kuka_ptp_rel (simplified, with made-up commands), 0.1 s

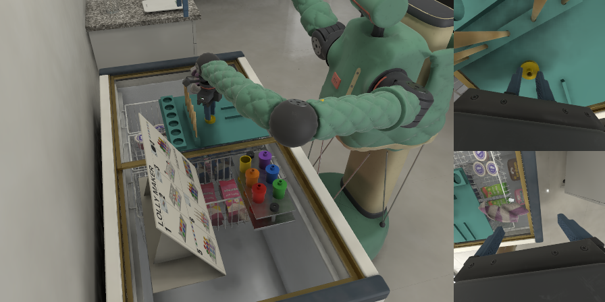R joints -11 117 24 104 119 -94 23, 632 -555 273, 0 0 -100, 0 -100 0, 110. L joints 108 19 -103 108 -76 78 -137, 652 -104 37, 0 0 -100, -67 -74 0, 28. Torso joints 474. Base. Camera 967 1027 906, -24 -70 -67, -95 32 0

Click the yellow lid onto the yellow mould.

L: PTP_REL {A1 -0.08, A2 -0.04, A3 -0.03, A4 -0.02, A5 -0.09, A6 -0.04, A7 0.03}
